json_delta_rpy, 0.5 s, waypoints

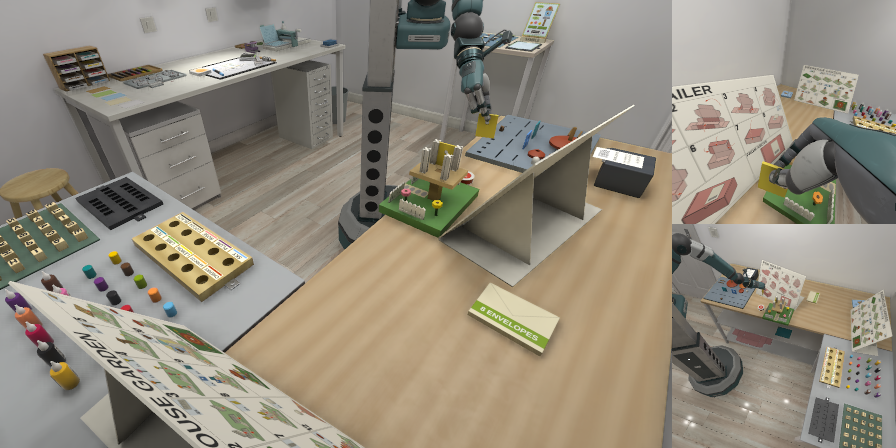R 208 -640 1012, 48 -23 -85, -42 -91 1, 0, tips 15 38 124, 16 54 126, 6 43 68. Base. Camera -17 -1560 1357, -14 77 -62, 99 16 -2

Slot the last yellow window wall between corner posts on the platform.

{"arm": {"position": {"x": -119.2, "y": -126.1, "z": 28.9}, "rotation": {"roll": 0.4, "pitch": 2.0, "yaw": -8.6}, "thumb": {"thumb_x": 0.5, "thumb_y": 4.2, "thumb_z": -1.2}, "index": {"index_x": 0.6, "index_y": -4.1, "index_z": -1.3}, "middle": {"middle_x": 0.0, "middle_y": 0.0, "middle_z": -0.1}}, "base": {"forward": -0.2, "left": 0.0, "turn_left": 0.0}}
